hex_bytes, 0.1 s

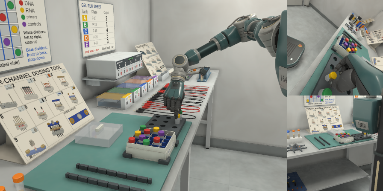R 135 371 971, 0 100 0, -35 0 -94, 9, tips 15 30 125, 15 65 126, 6 43 74, -10 40 66, -21 39 60. Camera 439, 0 28 96, 100 2 0

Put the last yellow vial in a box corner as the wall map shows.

800800800800800800FFF8008387F67FF7D37F68008008008007FF7F37FD8017F3
